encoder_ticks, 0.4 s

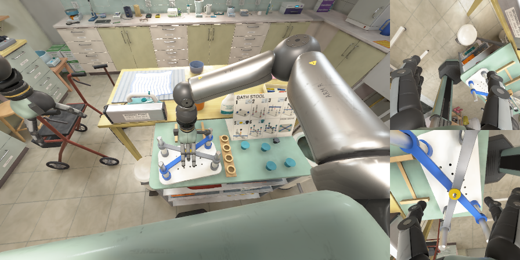R joints 99 15 -112 106 -68 3 6, 458 -32 191, 0 1 -100, -99 12 0, 118, tips 0 -69 146, 23 102 129, 0 67 147, -23 98 133. L joints 136 55 -137 96 -81 23 -107, 517 430 366, -1 0 -100, 65 -76 -1, 126, tips 0 76 145, 23 -74 147, 0 -74 147, -23 -74 147. Torso joints 847. Base. Camera 129 -10 765, 59 -10 -80, -16 -99 0
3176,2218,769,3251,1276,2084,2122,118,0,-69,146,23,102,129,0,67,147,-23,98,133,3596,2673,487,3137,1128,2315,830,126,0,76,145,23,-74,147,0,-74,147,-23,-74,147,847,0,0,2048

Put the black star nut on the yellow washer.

3241,2321,773,3337,1254,2104,2012,90,0,-57,145,23,102,130,0,49,146,-23,102,129,3595,2673,488,3139,1129,2314,832,126,0,76,145,23,-74,147,0,-74,147,-23,-74,147,847,0,0,2048
